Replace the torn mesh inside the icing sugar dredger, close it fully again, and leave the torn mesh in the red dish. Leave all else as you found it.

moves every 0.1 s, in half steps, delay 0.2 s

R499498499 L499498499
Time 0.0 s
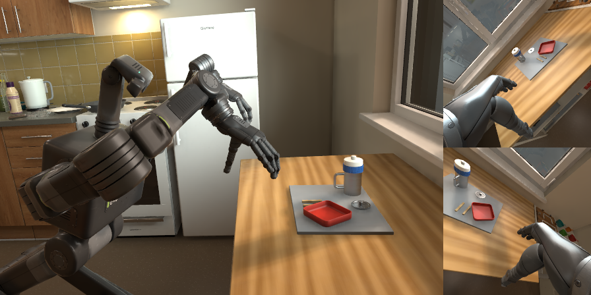C516 R515571447500600500595500467096t515488623i521606624m504606625r487607622l472604602e454543388 L508562553500600500405500533096t515512623i521394624m504394625r487393622l472396602e457557620

hold
Ri501500500r500489501l500498501
Ri502500500m501500500r500458494l502476507 L496496499
Ri502500500m502500500r502437467l506446496
Rm502500500r503451448l507440468
Rl505463455
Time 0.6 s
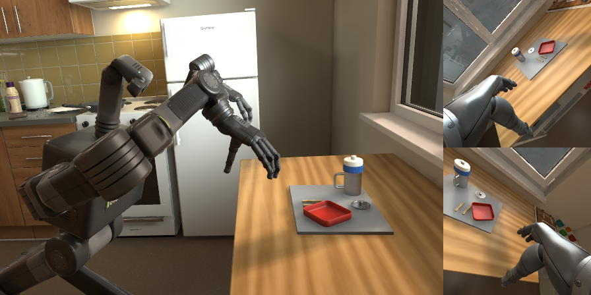C516 R515571447500600500595500467096t515488623i523605624m505606625r488560612l474575609e454543388 L508562553500600500405500533096t515512623i521394624m504394625r487393622l472396602e457557620

Rl501490466
hold
Rr500500498l500502495
R494488500r500501496l501501497 L496490499
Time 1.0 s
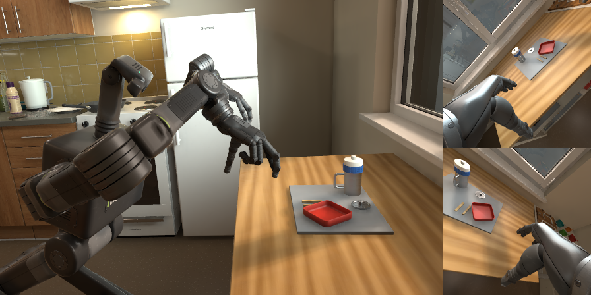C516 R515571447500600500595500467096t515488623i523606624m506606625r490539570l478538563e454543388 L508562553500600500405500533096t515512623i521394624m504394625r487393622l472396602e457557620

R492470500500500497500r500501496e493480504 L493474502500500497500e483470503
R492450500r500500498l500500499e488462507 L492454500e469440507
R492440500r500500499e483450512 L492440500e462418506
R496448499e486456512 L494448500e465420503
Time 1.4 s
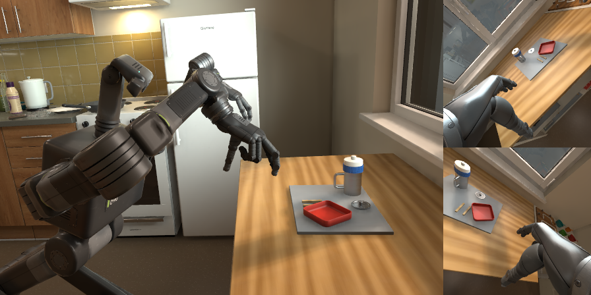C516 R514567447501600500595499467096t515488623i523606624m506606625r490540567l479539560e452539389 L508558553501600500405501533096t515512623i521394624m504394625r487393622l472396602e453551620

R500458497e488460510 L500456497e470428502
R503464497e489462509 L503460497e476432502
R503466497e488462507 L503464497e476432502
R503474497500500500500e488464507 L503470497500500500500e480438503
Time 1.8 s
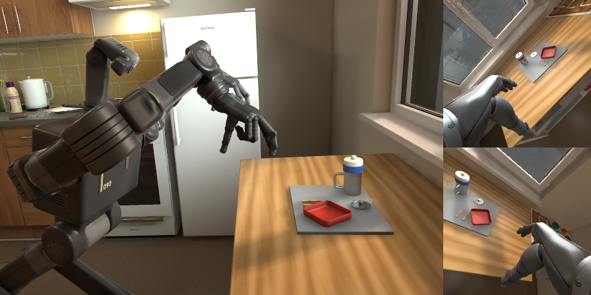C516 R514556447501600500595499467096t515488623i523606624m506606625r490540566l479539560e449530391 L507547553500600500405500533096t515512623i521394624m504394625r487393622l472396602e446534621

R500492497e494480503 L503488497e490460502
R500502497501500501500
hold
L500496497500500500500
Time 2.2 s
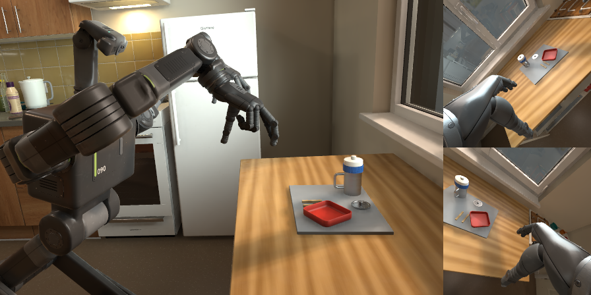C516 R514554447500600500595500467096t515488623i523606624m506606625r490540566l479539560e447526391 L508544553500600500406500533096t515512623i521394624m504394625r487393622l472396602e444525621

hold
hold
B501501502
B505504510
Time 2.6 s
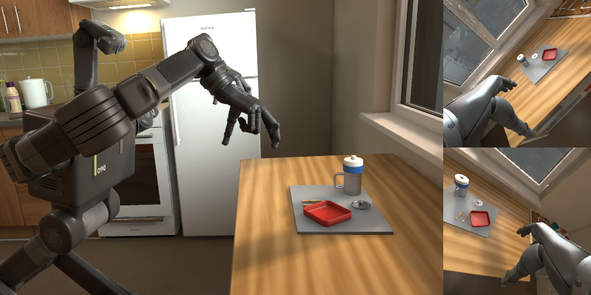C516 R515553447500600501595501467096t515488623i523606624m506606625r490540566l479539560e447526391 L509544553500600500406500533096t515512623i521394624m504394625r487393622l472396602e444525621

B511509522
L501500501 B518514535
B524518546
B528522555
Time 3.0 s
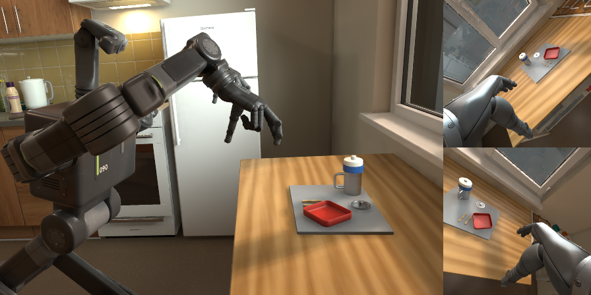C516 R520553454500600501596500472096t515488623i523606624m506606625r490540566l479539560e459526397 L509543559500600501404500528096t515512623i521394624m504394625r487393622l472396602e441525626

B531527563
B534529568
B536531573
R499498501 B537531575
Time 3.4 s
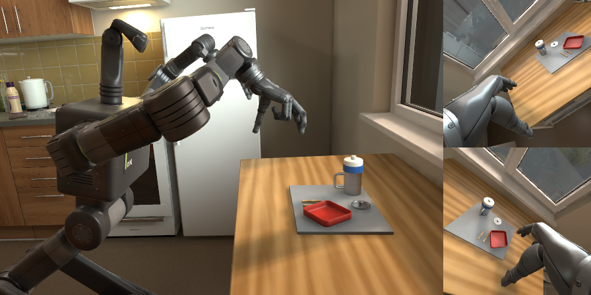C516 R542554484500600501599501489096t515488623i523606624m506606625r490540566l479539560e494526419 L512544585500600500401500511096t515512623i521394624m504394625r487393622l472396602e433525640

B537532575
B537531574
B534529569
B531526562
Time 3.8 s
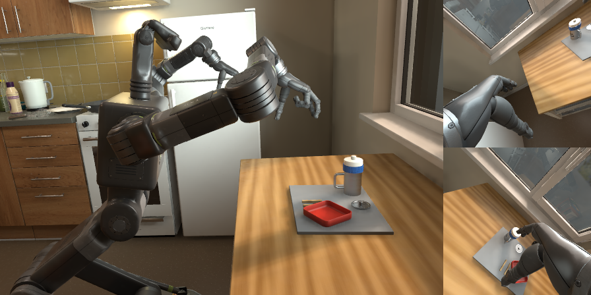C516 R561554528499600500599501512096t515488623i523606624m506606625r490540566l479539560e529526453 L509544620500600500401500488096t515512623i521394624m504394625r487393622l472396602e419526655

B527523555
B523518546
B518514535
B512509523
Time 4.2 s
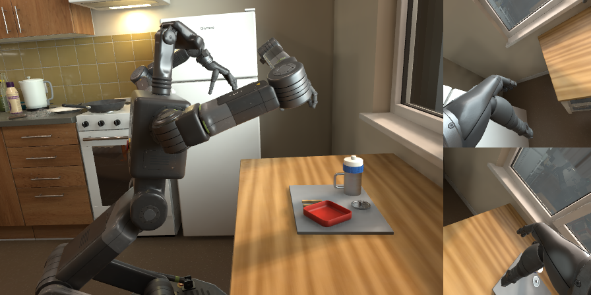C516 R569553569499600500595500532096t515488623i523606624m506606625r490540566l479539560e549525483 L499544649500600500405500468096t515512623i521394624m504394625r487393622l472396602e406525663

B506504511
hold
hold
hold
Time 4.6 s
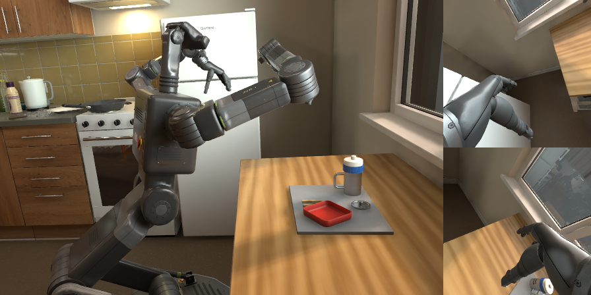C516 R570553578499600500593500536096t515488623i523606624m506606625r490540566l479539560e554526491 L497544655500600500407500464096t515512623i521394624m504394625r487393622l472396602e403525665

hold
R503502494500506500500t500501500i500497501m500499500 L497508494493502499500t500499500i500501500m500501500r500501500l500501500
R505502486500510500500t500506501i500490501m500493500 L494516483486504498500t500494501i500506501m500507500r500507500l500505503
R509504476500516500500t500512501i500486501m500488500 L491526472479506496500t500491501i500508501m500512500r500512500l500508504
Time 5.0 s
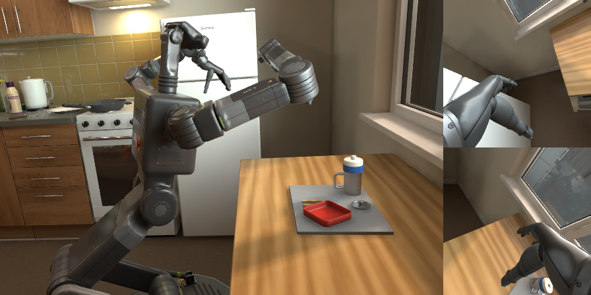C516 R570553577499600500594500535096t515488623i523605624m506606625r490540566l479539560e554526491 L497544654500600500407500464096t515512623i521394624m504394625r487393622l472396602e403527665

R510506471500520500500t500513501i501494500m500488500 L490532464474506495500t500492501i500507501m500511500r500511500
R512510467500524500500t500504500i501496500m500495500 L493540455470508494500t500494500i500505500m500505500r500505500l501505503e567646543
R513512466500528500500t500503500m500496500 L497542451467510494500t500495500i500505500m500503500r500503500l500501501e592670537
R516514463500530500500t500507501i500495500m500496500r500500499l500500499e498492484 L503546450464510494500i500501500m500501500l500502501
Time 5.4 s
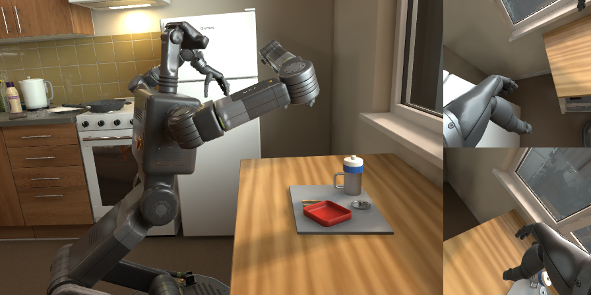C516 R572555572500600500598500521077t515501624i524593626m506593625r490540566l479539560e554526489 L495551646503598481405497469081t515502624i521404626m504406625r488406622l472404607e410548672

R516512460500532500500t500502500i499500500m500499500r499500500l501500500e492480482 L505548445463510496500t500484501i500507501m500506500r500501500
R514510456500532500500i500501500r499500500e489474482 L513548436463510496500t500499500i500501500m500501500
R513510457500532500500m500501500r500500501e489476482 L523548431464510494500t500503500m500499500
R514512458500532500500e488474486 L538546424464510494500
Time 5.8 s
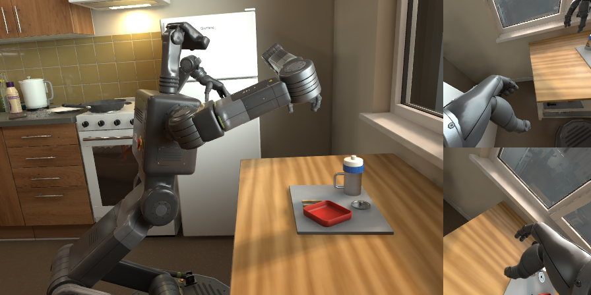C516 R575558565499600500600501502072t515504625i524590626m506591625r490540566l479539559e553523485 L496560636505591458403494477067t515492625i521409626m504410625r488407622l472406607e424576673

R517516461500532500500e487472491 L553544420467508494500
R518512460500532500500e487472491 L564534420474506495500e548544484
R517512458500532500500r500500499e488478492 L572528420480506495500e565534487
R517512458499532499500e493486493 L581520422484504496500e582528486
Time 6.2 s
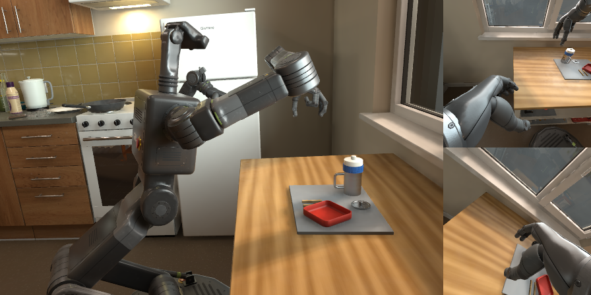C516 R578561557500600501598501479074t515502624i524591626m506592625r490540567l479539560e550518482 L505569620505578437401493484075t515498625i521408626m504408625r488407622l472406607e432590668

R517514458499532499500e494488495 L585516426487502496500e591526479
R516514460500532500500e491484495 L585514429487502496500e594528470
R514512458500532500500e489480495 L585514426489502498500e594530462
R514512458500532500500e489480498 L587514428489502498500e590530453
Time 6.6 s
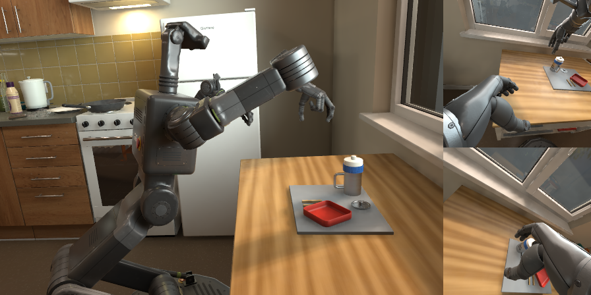C516 R583565548500600500589500454074t515502624i524591626m506592625r490540566l479539560e548514481 L524574602504569428401494489075t515498625i521407626m504408625r488407622l472406607e450596664

R516512460500532500500e494490497 L587514428489502498500
R516514460500532500500e501504496 L585514429489502498500
R516514460500532500500e504508496 L585514429490500496500
R516514460500532500500e500500497 L587514431489500495500
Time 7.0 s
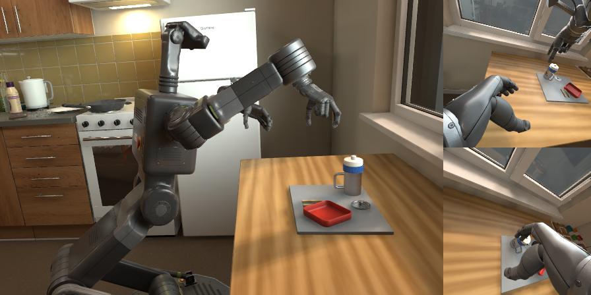C516 R586568540500600501576500435074t515502624i524591626m506592625r490540566l479539560e547512480 L542577587502562422400494492075t515498625i521407626m504408625r488407622l472406607e468601653

R516512460500532500500e496492502 L587514431487502496500
R514512461500532500500e497496500 L584516431489502498500
R516512463500532500500e501504499 L587516431489500498500
R517512461499532499500 L587516431490500496500
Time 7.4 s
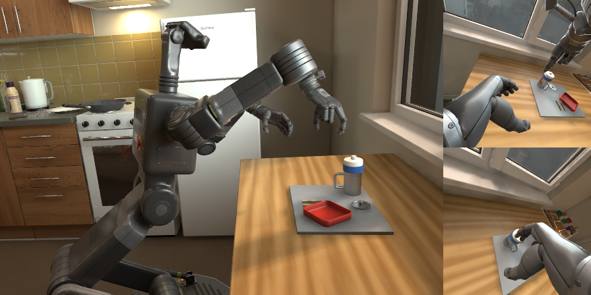C516 R590572531500600501558501419074t515502624i524591626m506592625r490540566l479539560e547512479 L560581571501555416400495495075t515498625i521407626m504408625r488407622l472406607e481604640

R516514460499532499500 L587516431489502498500e552484453
R514512461500532500500 L585516432489502498500e550464473
R514512461500532500500 L586516435487500496500e550464464
R514514461500532500500 L584518434486502495500
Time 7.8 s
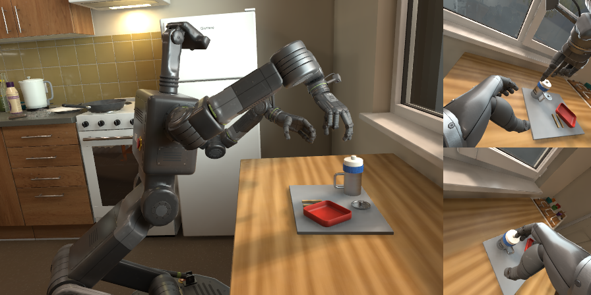C516 R593574524500600500541500409074t515502624i524591626m506592625r490540566l479539560e548514478 L575584558500548413400496498075t515498625i521407626m504408625r488407622l472406607e493601630

R514514461500532500500 L583524429483502495500
R513512463500530500500 L573534425484502496500e538488421
R513512466499530501500 L561544423489500498500e538476436
R512508470500526500500 L542548429491500497500e529474451
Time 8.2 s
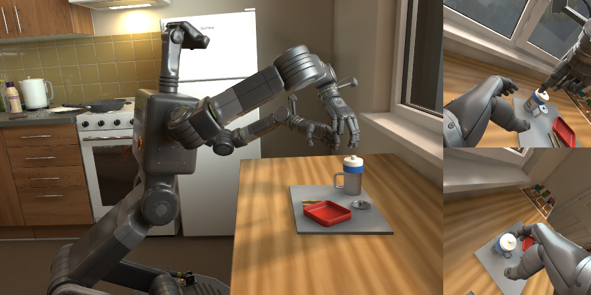C516 R597578515500600501516501401074t515502624i524591626m506592625r490540566l479539560e549517476 L594589540498537407400498501075t515498625i521407626m504408625r488407622l472406607e502598615

R509506476499520499500 L526552440493500499500e520484458
R505504480499516499500 L514544456496498499500e512490467
R504504487500514500500 L506534470496498499500e508494477
R501500493500508500500 L501514484
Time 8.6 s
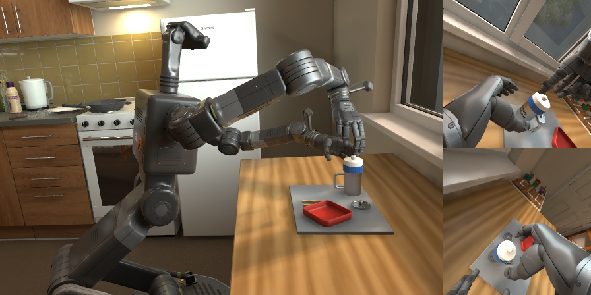C516 R600580509500600500500500400074t515502624i524591626m506592625r490540566l479539560e550519476 L600599526497532405400499502075t515498625i521407626m504408625r488407622l472406607e507594606

hold
hold
L497498503
hold
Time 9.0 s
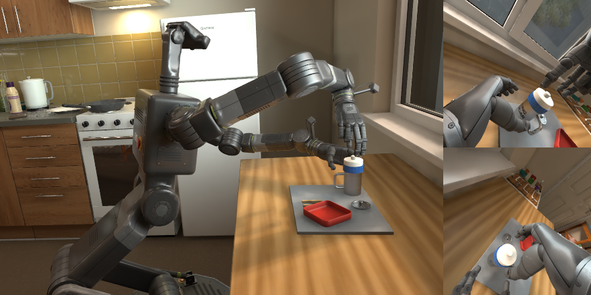C516 R600581508500600500496500400074t515502624i524591626m506592625r490540566l479539560e550520476 L601601524498531405400500502075t515498625i521407626m504408625r488407622l472406607e507594604

hold
hold
R496494502 L494494503
hold
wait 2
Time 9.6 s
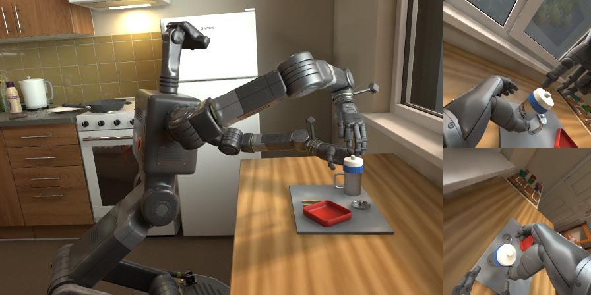C516 R600580508500600500496500400074t515502624i524591626m506592625r490540566l479539560e550520476 L601601524498531405400500502075t515498625i521407626m504408625r488407622l472406607e507594605

R496504502500504500500
R496512502500510500500
R496522502500516500500
R497530500500522500500
R497536500500526500500
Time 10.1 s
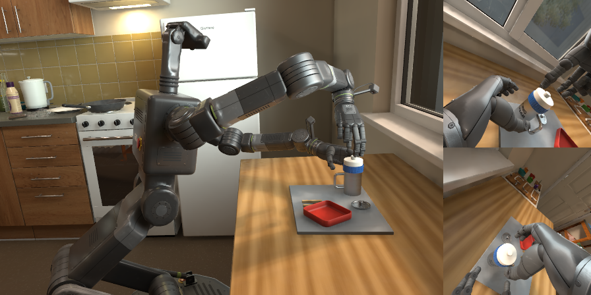C516 R600582508500600500492500400074t515502624i524591626m506592625r490540566l479539560e551521477 L601601524498531405400500502075t515498625i521407626m504408625r488407622l472406607e507594605

R499536501500528500500
R497532503500526500500
R496526502500522500500
R497520500500516500500
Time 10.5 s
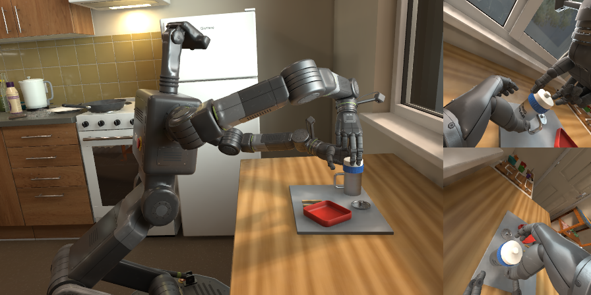C516 R600590508500600500473500404074t515502624i524591626m506592625r490540566l479539560e553526479 L601601524498531405400500502075t515498625i521407626m504408625r488407622l472406607e507594605

R497512500499512499500
R497506500
R497500500500502500500
hold
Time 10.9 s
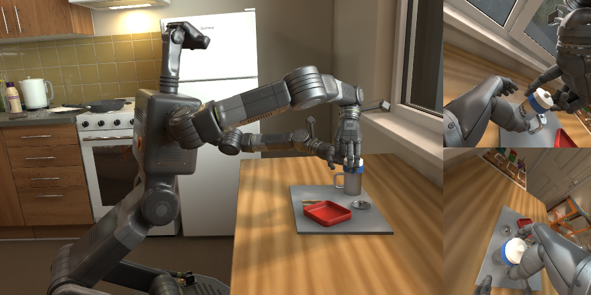C516 R600595508500600500463499407074t515502624i524591626m506592625r490540566l479539560e554529481 L601601524498531405400500502075t515498625i521407626m504408625r488407622l472406607e507594605

hold
Rt500505500i500496500m500495500
hold
Rt500505500i500496500m500495500
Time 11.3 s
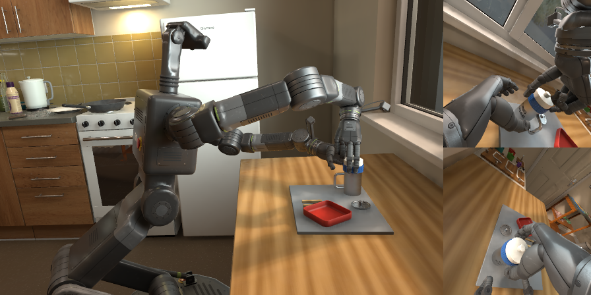C516 R600595508500600500462500407072t515503624i524590626m506591625r490540566l479539560e554529481 L601601524498531405400500502075t515498625i521407626m504408625r488407622l472406607e507594605

Rt500505500i500496500m500495500
Ri500496500m500495500
Rt500504500i500496500m500495500
Rt500504500i500496500m500495500
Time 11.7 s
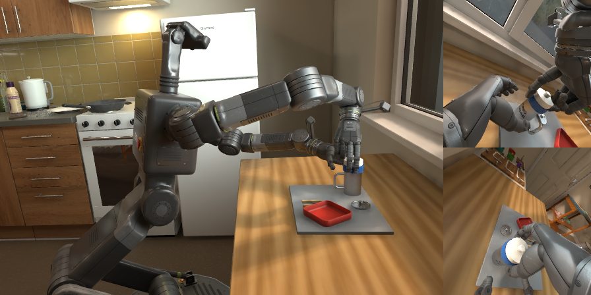C516 R600595508500600500462500407059t515510624i524585626m506583625r490540566l479539560e554529481 L601601524498531405400500502075t515498625i521407626m504408625r488407622l472406607e507594605

Rt500499500i500495500m500498500
Rt500501500i499500500m500499500
Rt501513499i499496500m500494499r500500499l500500499
Rt501526496i499490499m500489497r500500497l500500497
Rt502533493i499485498m500485496
R496496502500490500500i499484498m500485496r500500497l501500497
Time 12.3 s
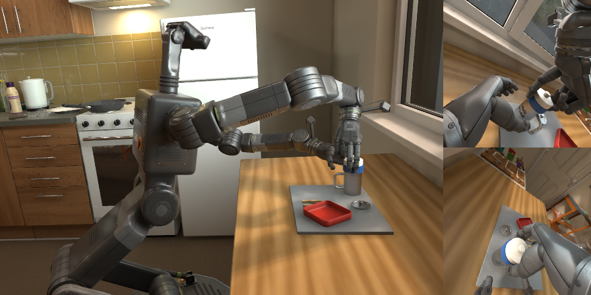C516 R600595508500600500462500407054t515512624i523582626m506581625r490540565l479539559e554529481 L601601524498531405400500502075t515498625i521407626m504408625r488407622l472406607e507594605

R496496502500470500500t502532492i499482497m500482495r500500497
R497496500501448499500r500500497l501501498
R499496501501428499500r500500497l500500498e488478469
R499496501500424500500
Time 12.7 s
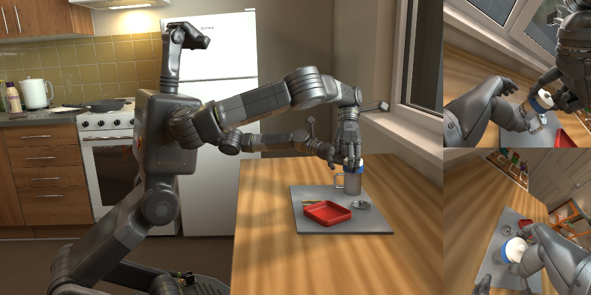C516 R600595508500600500476500403052t515513624i524581626m506580625r490540561l479539556e553527478 L601601524498531405400500502075t515498625i521407626m504408625r488407622l472406607e507594605

R496496502499434499500m500483496r500501497l500500498
R497496500499456499500
R499496501500480500500
Ri498484498m499483496r499501499l500501499
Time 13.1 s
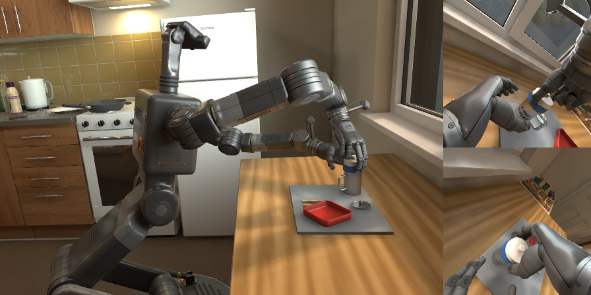C516 R600595508500600500524500403052t515513624i524581625m507580625r490540558l479540553e550524471 L601601524498531405400500502075t515498625i521407626m504408625r488407622l472406607e507594605

hold
hold
Rt503532493r500501499l500501499
Rt502525496i499487498m500487497 L496498499
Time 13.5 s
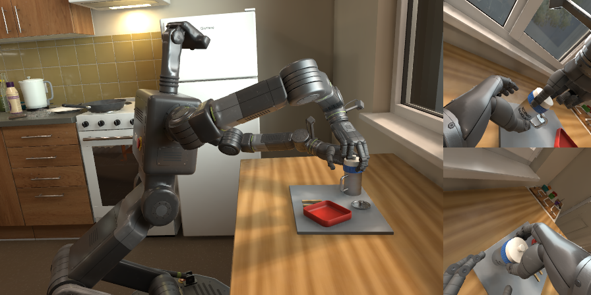C516 R600595508500600500529500404052t515513624i524581626m506580625r490541557l478541552e550524470 L601601524498531405400500502075t515498625i521407626m504408625r488407622l472406607e507594605

R497496500500504500500t501508499i500496499m500495499 L497500489e505492494
R497496500500506500500t500499500i500501500m500501500r500499501l500499501 L498504473e511486488
R496498502500508500500i500502500 L497506462e513484480
R496498502500514500500t500499500i500502500m500502500 L497512456e512486473
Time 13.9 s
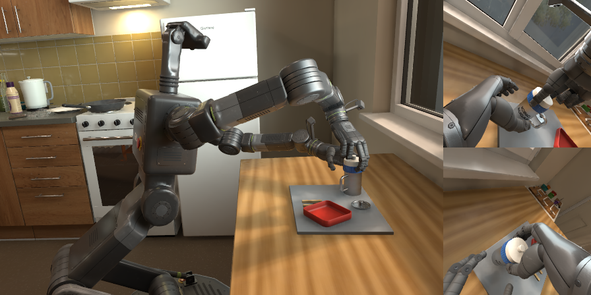C516 R600595508500600500527500404055t515511624i524582625m506581625r490542556l478541551e550524470 L601602522498531405400500502075t515498625i521407626m504408625r488407622l472406607e508593604

R499496501500526500500t500499500i500502500m500502500 L496510455e510484469
R499496501500540500500t500494500i500505500m500505500r500500501l501500501 L497512459e509486467
R499496501500558500500t500490500i500509500m500509500r500500503l500500503 L496508466e506490470
R499498501500572500500t500493500i499506500m500507500l500499503 L496506475e505494477
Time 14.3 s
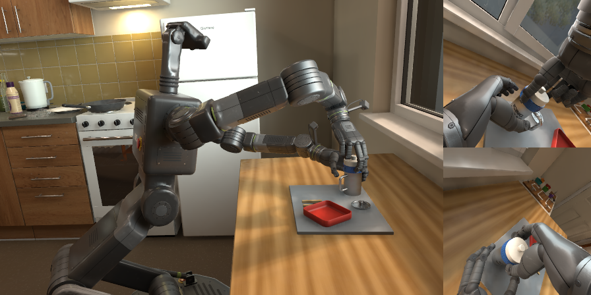C516 R600594508500600500509500400061t515509624i524585625m506584625r490541558l478540552e552525474 L601605512498531405400500502075t515498625i521407626m504408625r488407622l472406607e510590599

R499498501499568499500t500498500i499502500m500503500r500501505 L497500486e504494484
R497498503499550499500l501500502 Le503498491
R497496503500528500500i500499500r500501503l501500502
Rr500500502
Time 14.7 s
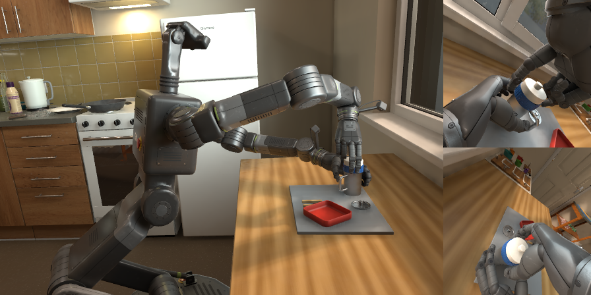C516 R600595509500600500462500407073t515503624i523591625m506591625r490541563l478540556e554529481 L601606509498531405400500502075t515498625i521407626m504408625r488407622l472406607e510589596

R497496500l500500502
Rr500499501
Rr500499501l500500502
R497496500500508500500r500499501 Lt500497500i500504500m500505500r500505500l500504502
R497496500500522500500
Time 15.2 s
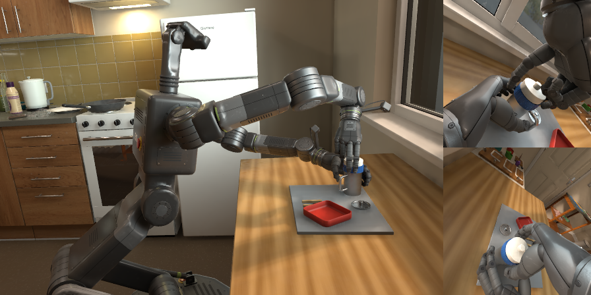C516 R600595509499600500460500408072t515503624i524590625m506591625r490541565l478540559e554529481 L600606509498531405400500502075t515498625i521407626m504408625r488407622l472406607e510589596

R499498501501538499500 Lt500497500i500504500m500505500r500505500
R499498501500552497500 Lt500497500i500504500m500505500r500505500l501506501
R497498500500562500500e507514525 Lt500497500i500504500m500505500r500505500
R497498500500566500500e504506528 Lt500497500i500505500m500505500r500505500l500505500
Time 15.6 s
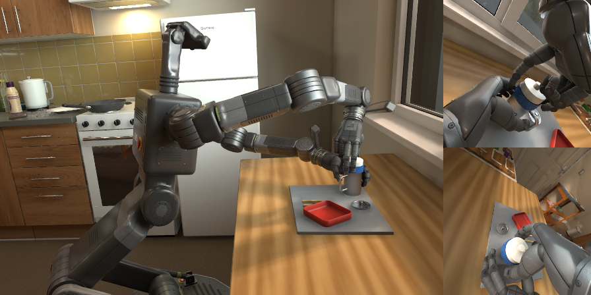C516 R600595509500600500439500421072t515503624i524590625m506591625r490540566l478540559e555532483 L600606509498531405400500502066t515495625i521413626m504414625r488413622l472412609e510589596

R497496500500566500500e505508524 Lt500497500i500505500m500505500r500505500l500503500
R499496501500566500500e501510517 Lt500497500i500505500m500505500r500505500l500503500
R497498500500566500500 Lt500497500i500505500m500505500r500505500l500504500
R497498500500564500500 Lt500496500i500505500m500505500r500505500
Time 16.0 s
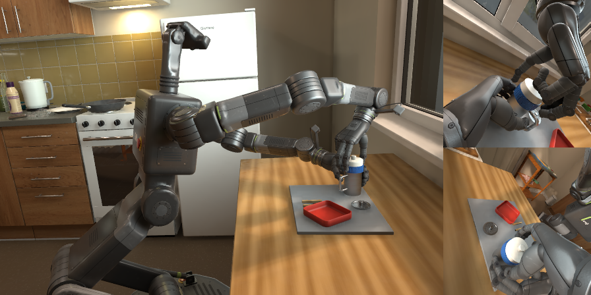C516 R600595509500600500407500464072t515503624i524590625m506591625r490540566l478540559e556533487 L601606509498531405400500502055t515491625i521420626m504421625r488421622l473418610e510589596

R496498499500564500500 Lt500496500i500505500m500500499r500505500l500503500
R497496500501566499500 Lt500496500i500505500m500499500r500505500l500503500
R497496500501566499500 Lt500501500i500506500r500499500l500503500
R497496500500566500500 Lt501482497i500509498m500505499r500502499l500505500
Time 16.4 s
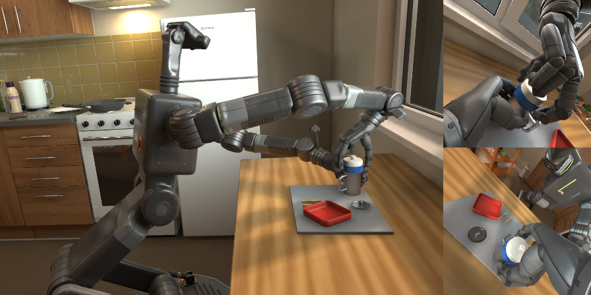C516 R600595509500600500400500504072t515503624i524590625m506591625r490540566l478540559e556535483 L601606509498531405400500502050t515488625i521424626m504422625r488425622l473422610e510589596

R496498499500566500500 L496498502t503463491i500517496m500511498r500505499
R496498499500566500500 L497500500t505450482i499525492m500514496r500506499
R497496500500560500500e487506438 L499502501t504453483r500507499e501496496
R496496502500548500500 L497504503t504452482i499529491m500516496l500503500e503494497
